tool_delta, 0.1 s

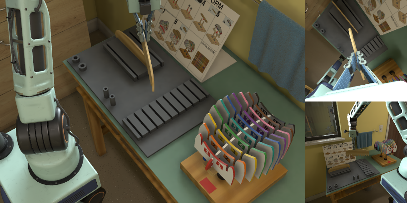R -39 894 952, 0 100 1, 98 0 18, 5. Base. Camera 1195, -1 80 61, 100 1 0

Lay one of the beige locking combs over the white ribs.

R457528481500499513495
